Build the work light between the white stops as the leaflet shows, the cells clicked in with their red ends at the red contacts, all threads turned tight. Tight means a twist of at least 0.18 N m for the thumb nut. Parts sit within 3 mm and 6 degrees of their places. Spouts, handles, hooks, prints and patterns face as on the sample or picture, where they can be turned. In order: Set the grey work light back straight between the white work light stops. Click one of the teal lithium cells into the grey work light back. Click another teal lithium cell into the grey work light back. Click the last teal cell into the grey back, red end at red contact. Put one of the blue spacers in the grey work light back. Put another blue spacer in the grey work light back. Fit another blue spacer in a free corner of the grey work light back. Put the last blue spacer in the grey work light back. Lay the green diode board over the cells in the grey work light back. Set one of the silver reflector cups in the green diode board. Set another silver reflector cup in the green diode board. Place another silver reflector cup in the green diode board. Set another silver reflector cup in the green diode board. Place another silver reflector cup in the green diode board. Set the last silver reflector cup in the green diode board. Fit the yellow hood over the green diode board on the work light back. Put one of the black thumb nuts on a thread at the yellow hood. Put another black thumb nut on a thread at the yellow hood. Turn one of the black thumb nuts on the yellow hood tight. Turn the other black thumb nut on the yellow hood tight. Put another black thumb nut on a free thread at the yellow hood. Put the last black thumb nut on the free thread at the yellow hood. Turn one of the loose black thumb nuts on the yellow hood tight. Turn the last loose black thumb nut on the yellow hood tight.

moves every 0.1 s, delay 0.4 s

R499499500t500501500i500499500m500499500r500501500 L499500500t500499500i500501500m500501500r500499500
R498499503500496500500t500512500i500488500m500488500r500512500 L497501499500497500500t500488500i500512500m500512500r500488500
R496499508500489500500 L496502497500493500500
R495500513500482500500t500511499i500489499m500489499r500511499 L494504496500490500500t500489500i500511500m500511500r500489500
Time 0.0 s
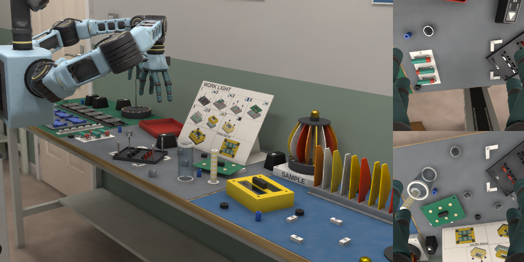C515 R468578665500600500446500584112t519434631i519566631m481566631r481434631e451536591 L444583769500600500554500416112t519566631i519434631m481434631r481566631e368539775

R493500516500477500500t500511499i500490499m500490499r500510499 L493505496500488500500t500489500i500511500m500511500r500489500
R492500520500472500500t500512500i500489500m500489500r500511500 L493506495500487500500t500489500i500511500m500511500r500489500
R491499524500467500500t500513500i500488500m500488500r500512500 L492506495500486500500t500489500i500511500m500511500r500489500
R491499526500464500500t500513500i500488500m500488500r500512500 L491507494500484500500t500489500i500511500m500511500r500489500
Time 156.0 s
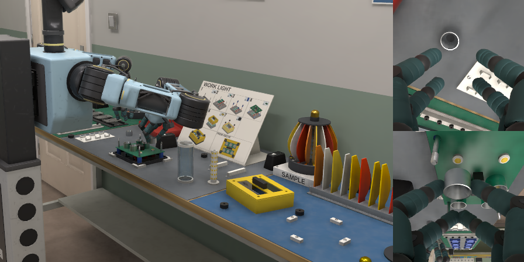C515 R460625710469588536424500435022t519480631i519519631m481506627r481494627e497580617 L425627786500600499468499405035t519526631i519475631m481475631r481525631e350561771

hold
hold
hold
Rt500513496i500480492
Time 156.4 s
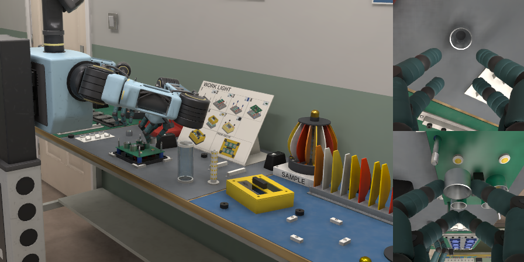C515 R460625710469588536424500435022t519480631i519519631m481506627r481494627e497580617 L424632789500600500469500405035t519526631i519475631m481475631r481525631e350563771

R500499498 L500499498
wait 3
R500502499 L501502497
R500504499 L502504496
R500510499 L502505495
R500514499 L502505496
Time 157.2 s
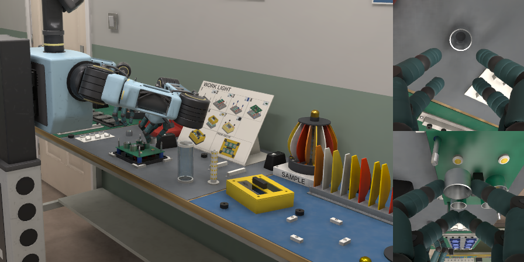C515 R460625710469588536424500435022t519480631i519519631m481506627r481494627e497580616 L424633789500600500468500405035t519526631i519475631m481475631r481525631e350563771

R499515499 L501508497
R499514498 L500512498
R499511498 L500517499
R500507499 L500519499
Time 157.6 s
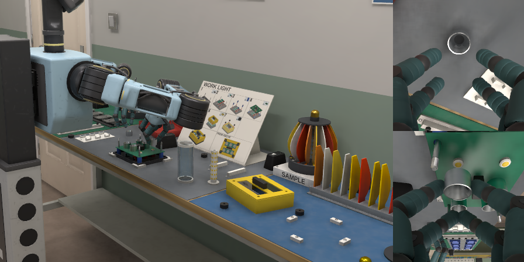C515 R460627710469588536424500435022t519480631i519519631m481506627r481494627e497580616 L425634788500600500468500405035t519526631i519475631m481475631r481525631e351563771

R500505499 L500517499
L500513499
R499502499 L499508499500500500500
hold
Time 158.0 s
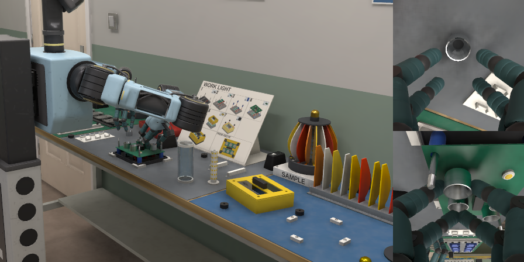C515 R460631710469588536424500435022t519480631i519519631m481506627r481494627e497582616 L425638788500600500469500405035t519526631i519475631m481475631r481525631e352565771

hold
hold
hold
Rt500506498i500490496m500496498r500503498 Lt500489500i500511499m500510500r500489500
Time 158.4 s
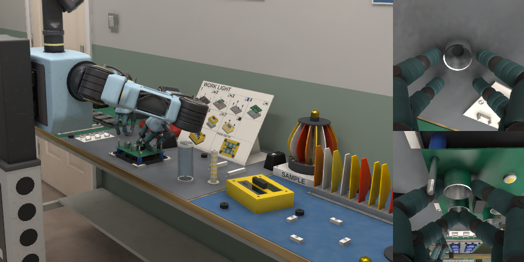C515 R460632710469588536424500435022t519480631i519519631m481506627r481494627e497583616 L425643788500600500468500405035t519526631i519475631m481475631r481525631e353566771

Rt501500500i500499500m500501500r500501500
Rt500498500i500502500m500502500r500498500 Lt500491501i500506500m500505500r500494501
Rt500496500i500504500m500504500r500496500 Lt500502500i500500499m500504500r500496500
Rt500494500i500506500m500510502r500488502 Lt500496498i500510497m500506498r500495498
Rm500513503r500486503 Lt500491496i500518494m500513495r500488495
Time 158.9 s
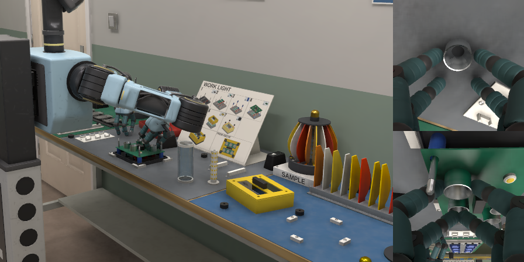C515 R460632710470588536424500435023t519480631i519519631m481506627r481494627e497583616 L425643788500600500468500405026t519521631i519479631m481480631r481520631e353567771

Rt500499500i500502500m500512503r500488503 Lt500486495i500522492m500517492r500484492
R500498499m500509502r500492502
R500491499r500495501 Lt500486495i500522492m500509496
R502482497 L500497499
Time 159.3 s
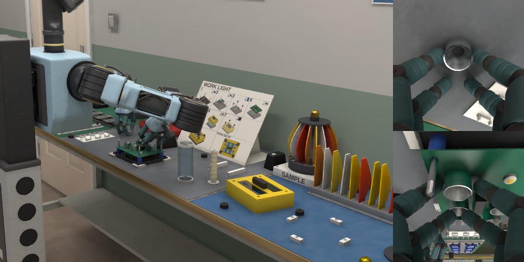C515 R460633710469588536424500435033t519475631i519524631m481513628r481487628e497583616 L425643788500600500468500405024t519520631i519480631m481487630r481513630e353567771

R509470489499500500500 L500491499
R519461479498501499500r500498500 L500481497500498500500
R531456466496502497500m500501500 L501467487500490500500
R540453456495503496500 L503454474500480500500e495483501
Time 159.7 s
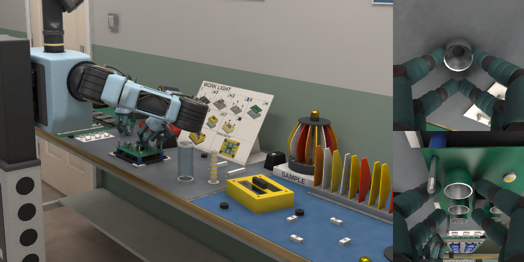C515 R460631710469588536424500435035t519475631i519525631m481523630r481477630e497583616 L425643788500600500468500405022t519519631i519480631m481494627r481506627e353567771

R546454449494503495500 L507443458500468500500
R549457445493503495500 L510438446500457500500
R552465442492503495500 L513440435499447500500
R555474439492504495500 L515447427499440501500e522478498
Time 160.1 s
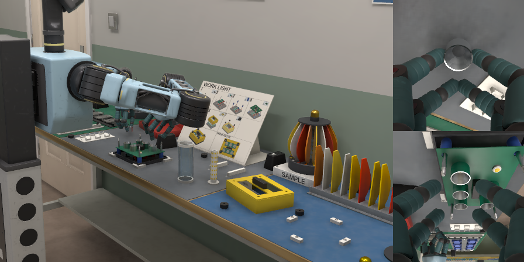C515 R467619703472590534423500436035t519475631i519525631m481524631r481475630e498577611 L425636786500600500474500403022t519519631i519480631m481494627r481506627e352565771

R557484437492504495500 L519460422499435501500
R558492436492504495500 L521474419499432501500
R558496436492504495500 L523486418499430501500
R558499436491504495500 L524495418499429500500
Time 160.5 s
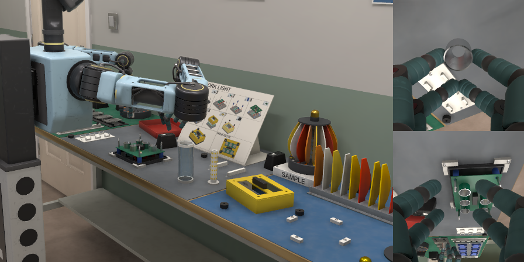C515 R484606686478593529421500439034t519475631i519525631m481525631r481475630e497569596 L429617769501600500522500403022t519519631i519480631m481494627r481506627e352559771

R558500436491504495500 L525500420499429500500
R558501436491504495500 L526504422499429500500
R557505436491504495500 L527512425499430500500e560492473
R556511437491504494500 L527522427499430499500
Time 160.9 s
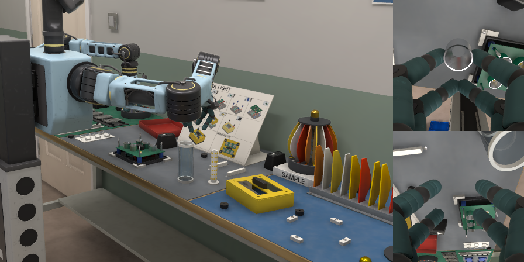C515 R503603666485596522418500443034t519475631i519525631m481525631r481475630e493566582 L437608743500600500583500445022t519519631i519480631m481494627r481506627e363553770

R555520438491504494500 L525534432499432499500
R554528440492504495500 L522542437499436499500
R552535443492504495500 L517541449499446499500
R548537446492504495500 L513534461499458499500
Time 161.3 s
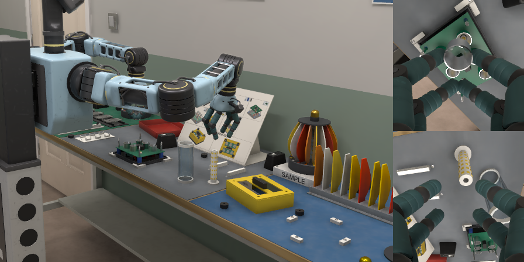C515 R523604645490599514415499447034t519475631i519525631m481525631r481475630e488564575 L447610719500600500598500521022t519519631i519480631m481494627r481506627e382550764

R540534454493503495500 L507522476499474499500
R530527463494503496500
R519516477
R509508488
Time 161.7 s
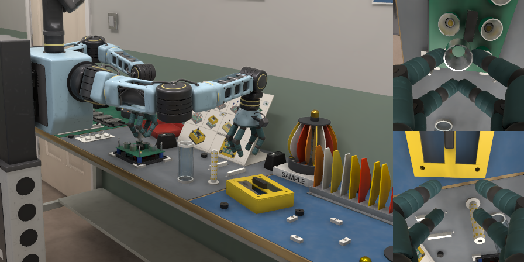C515 R541614627495600506413499450034t519475631i519525631m481525631r481475630e487564572 L455623700500600501562500578022t519519631i519480631m481494627r481506627e400552753

hold
L499500500500500500500
hold
hold
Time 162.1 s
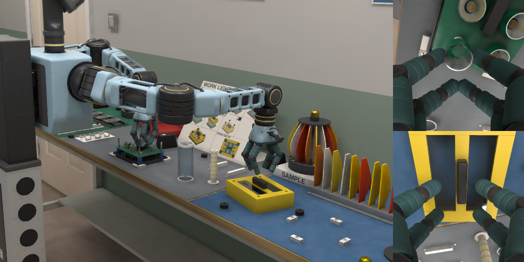C515 R552622616499600501412499453034t519475631i519525631m481525631r481475630e487566574 L456627695500600500548500588022t519519631i519480631m481494627r481506627e404554750

hold
hold
R497499501 L498499501
hold
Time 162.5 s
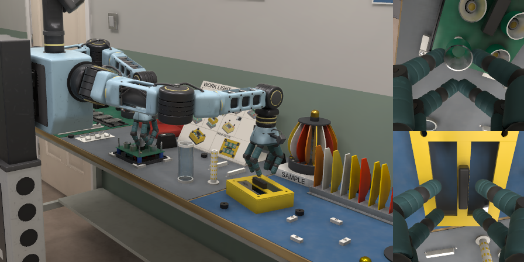C515 R552622615499600500412500453034t519475631i519525631m481525631r481475630e488566574 L456627695500600500548500588022t519519631i519480631m481494627r481506627e404554749

hold
hold
L498500500
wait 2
R496501500t500505500i500496500m500496500r500504500 L498502500
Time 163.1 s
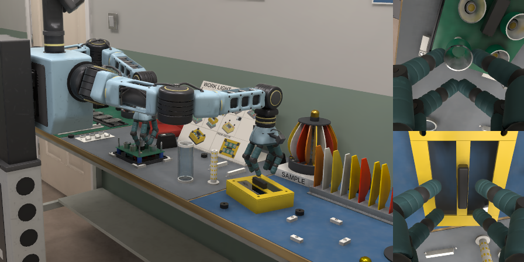C515 R552622615499600500412500453034t519475631i519525631m481525631r481475630e487566574 L456627695500600500548500588022t519519631i519480631m481494627r481506627e404554750

R494504499 L498504500
R493505499t500505500i500496500 L497510500
R494505499t500504500i500496500m500496500r500504500 L498515500
R496507499i500496500 L498516501
R497510500 L499513501
R498514500t500506498i500491497m500491498r500508498 L499510500
R499517500t500502500i500497500m500498500r500502500 L499507500
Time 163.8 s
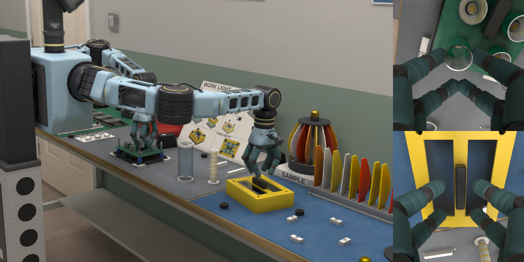C515 R551623615499600500412500453026t519479631i519522631m481521631r481478630e487566573 L456628695500600500548500588022t519519631i519480631m481494627r481506627e404555750

R499516500t500499501i500501501m500501501r500500501 L498505500
R499512500 L498504501
hold
R498502500
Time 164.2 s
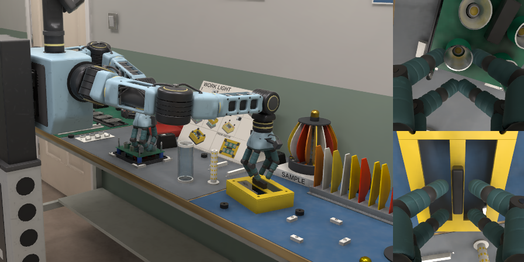C515 R550627615499600500412500453017t519483630i519517630m481517630r481482630e487566572 L456633696500600500548500588022t519519631i519480631m481494627r481506627e405557749

hold
hold
hold
R499499500500501499500t500506500i500495500m500495500r500505500 L499500500t500493498i500512496m500504498r500496498
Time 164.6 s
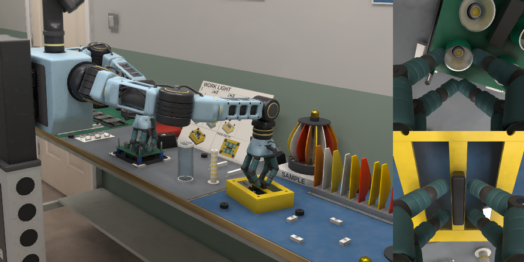C515 R550631615499600500412499453018t519483631i519517631m481517631r481482631e487567573 L456635695500600500548500588022t519519631i519481631m481494627r481506627e405558749

Lt500501500i500501500m500501500r500501500
Rt500506500i500495500m500495500r500505500 Lt500502500i500498500m500498500r500502500
R499499500500500500500t500502500i500499500m500495500r500505500 Lt500504500i500496500m500496500r500504500
Rt500503499i500497499m500498499r500502499 Lt500506500i500494500m500488502r500510502
Rt500507497i500489496m500491496r500509496 L499499500t500506500m500486503r500513503
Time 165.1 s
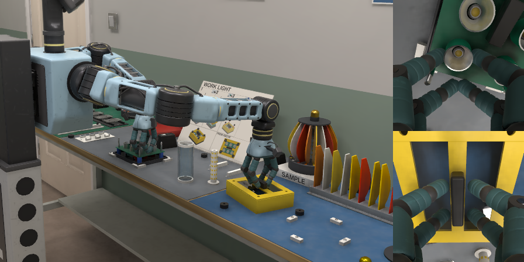C515 R550632615500600500411500453017t519484631i519517631m481517631r481483631e487567573 L456635696500600500548500588023t519519631i519480631m481494627r481506627e405558749

Rt500512494i500482492m500484492r500515492 L499493500t500502500i500498500m500487503r500512503
R498498500t500514494i500479490m500480491r500519491 L498484501t500499500i500500499m500491502r500509502
R498491500m500481491 L495471505500501500500
R498481500500500499500 L492459511500502500500
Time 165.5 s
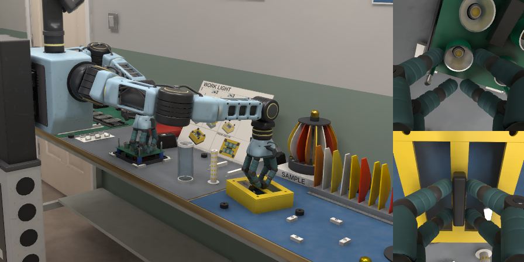C515 R550632615500600500411500454011t519487632i519515632m481514632r481487632e487567573 L456635696500600500548500588031t519524631i519476632m481490628r481511628e405558749

R498466500 L486447519500504500500m500498500
R498452500 L481440527500506500500
R498437501 L475440537500508500500
R495428503 L470445545500510501500r500501500
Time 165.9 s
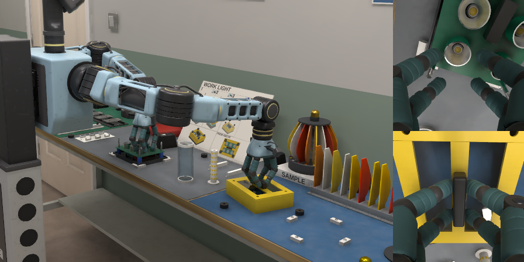C515 R550631615500600500411500454008t519489631i519513631m481512631r481488630e487567572 L455631696500600500548500587035t519525631i519475631m481477631r481523631e404556750

R485426509500499500500 L465458553500512501500
R472432516500498500500e500488500 L461472559500514501500
R455450526500497500500 L457485564501514501500
R441470534500497501500 L456493566501515501500
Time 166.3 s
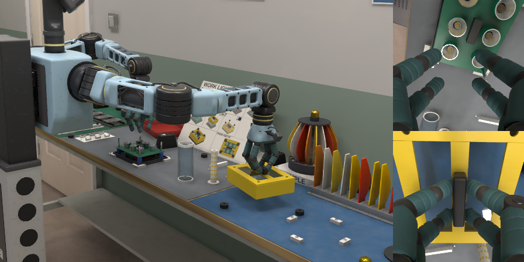C515 R550618615501600500411501454008t519489631i519513631m481512631r481488630e486565572 L450613704501600500553500585034t519525631i519475631m481475631r481524631e395548757

R432487539500497501500 L456498566501514501500
R429495541500496501500 L458500563501514501500
R428499541500496501500 L464500553501512501500
R427500542500496501500 L472500541501509501500
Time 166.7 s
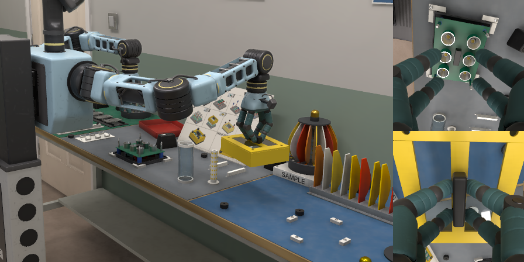C515 R543596619501600500412501452008t519489631i519513631m481512631r481488630e486561571 L439602722501600499565500576034t519525631i519475631m481475631r481525631e375545766

R427501542500496502500 L482500525501506501500
R428502544500496502500e516502519 L490500513e490503499
R432501548500496502500e523502531 Le497500499
R438501554500496502500 L498500501500500500500
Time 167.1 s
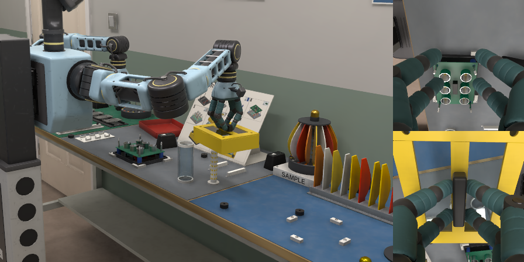C515 R521593632502600500414502449008t519489631i519513631m481512631r481488630e483560568 L425601742500600500576500565034t519525631i519475631m481475631r481525631e354550770

R447500561500496501500
R455500568500496501500 L499500500
R462501574501496501500e527494580 Le500500500
R465503576501496501500e518489583
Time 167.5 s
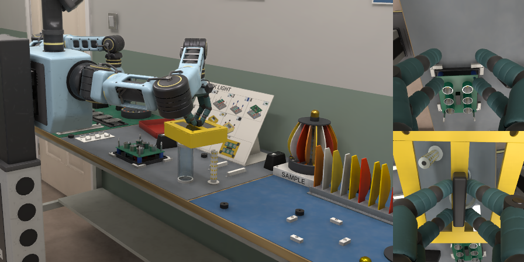C515 R498593646502600500416501445008t519489631i519513631m481512631r481488630e487561573 L420601748500600500579500561034t519525631i519475631m481475631r481525631e348551770

R464508574501496501500
R460515571501496500500
R455523565501497500500
R451531560501497500500
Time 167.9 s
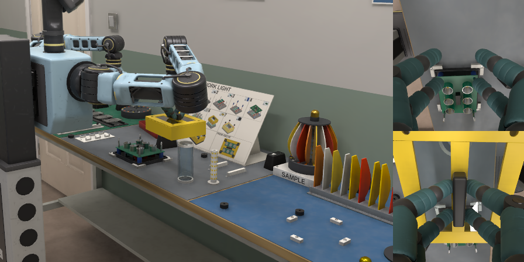C515 R483593666501600499419501442008t519489631i519513631m481512631r481488630e498561596 L420601748500600500579500561034t519525631i519475631m481475631r481525631e347551770

R449535554501497500500
R450536549501496500500
R457532541
R466525531
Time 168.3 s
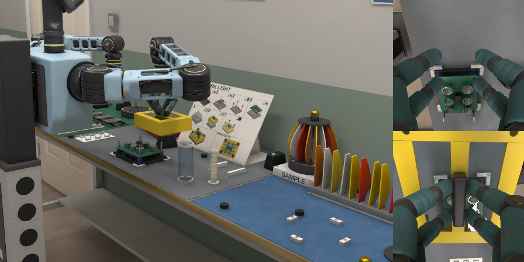C515 R471597690501600499421500438008t519489631i519513631m481512631r481488630e499559622 L420601748500600500579500561034t519525631i519475631m481475631r481525631e347551770

R479516519
R489508508502499501500
R496503502
hold
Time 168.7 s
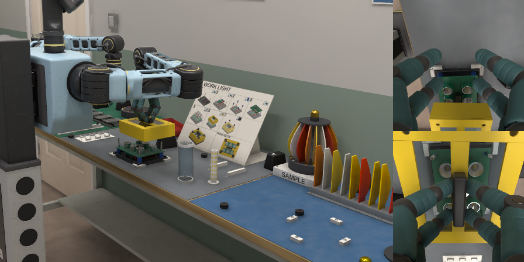C515 R455608706501600498423500436008t519489631i519513631m481512631r481488630e493563642 L420601748500600500579500561034t519525631i519475631m481475631r481525631e347551770

Rt500512495i500479490
hold
hold
hold
